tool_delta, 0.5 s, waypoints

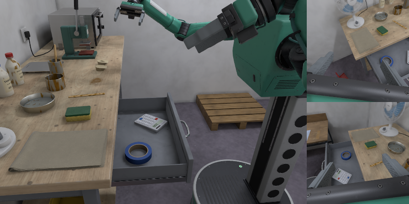R -124 187 1152, -15 43 -89, -99 -13 10, 110. L 95 128 485, -81 57 13, 36 33 87, 110. Camera 658, 0 49 87, 100 -1 0

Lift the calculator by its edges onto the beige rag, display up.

R499501500 L515635637480475500500
